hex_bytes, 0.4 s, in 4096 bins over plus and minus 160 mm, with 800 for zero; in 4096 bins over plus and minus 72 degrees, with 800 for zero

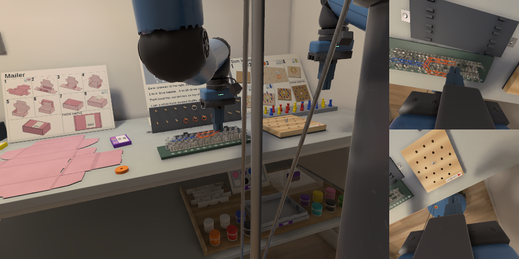R 374 87 649, 1 99 14, 100 0 -2, 2. L 58 193 657, -2 100 7, 96 0 29, 1. Base. Camera 250, -2 28 96, 100 8 0

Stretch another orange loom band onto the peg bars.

800800800800800800F047DB81A8197FE791801F33800800800
